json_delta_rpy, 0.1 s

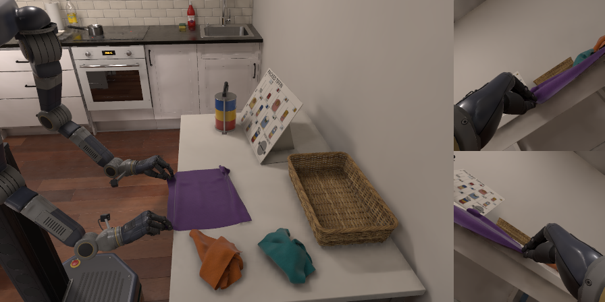R 474 -164 852, 84 19 -50, 49 11 86, 0, tips 14 42 126, 24 48 125, 6 49 127, -10 43 56, -22 42 51. L 458 115 835, 84 -20 -50, -49 11 -86, 0, tips 14 -40 125, 24 -48 125, 3 -48 126, -10 -43 56, -22 -41 51. Base. Camera 604 -872 1604, 7 83 -55, 100 -8 0

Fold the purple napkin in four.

{"right": {"position": {"x": -1.1, "y": 1.0, "z": 8.3}, "rotation": {"roll": 0.0, "pitch": 0.5, "yaw": 0.5}}, "left": {"position": {"x": 1.3, "y": 1.4, "z": 9.6}, "rotation": {"roll": 0.5, "pitch": 0.6, "yaw": 0.0}}}
